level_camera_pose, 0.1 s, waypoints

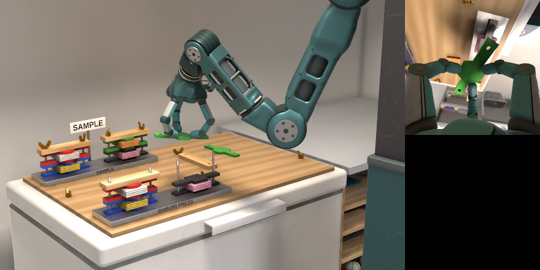R -54 457 1588, -12 99 -2, 33 2 -94, 42, tips 0 -32 138, 24 14 137, -24 14 137. Base. Camera 618, 0 27 96, 100 1 0
R487614647488599498533502406042t500500500i500500500m500500500 B500500500

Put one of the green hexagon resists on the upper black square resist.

R495615644499600499559500419027t500513492i494491496m506491495 B501500500
